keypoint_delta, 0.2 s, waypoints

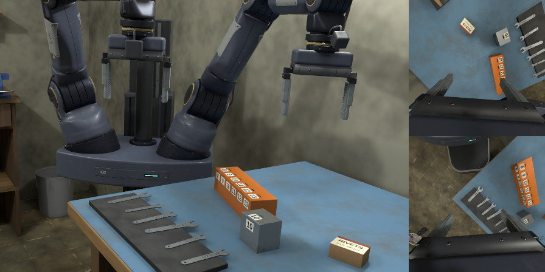R -135 135 895, 0 100 0, 100 0 -3, 110. L 233 140 857, 0 100 0, -100 0 3, 110. Camera 383, 1 23 97, 100 -6 0

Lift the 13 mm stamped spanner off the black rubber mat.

R500500499540499500460499502 L499500500540500498460500501
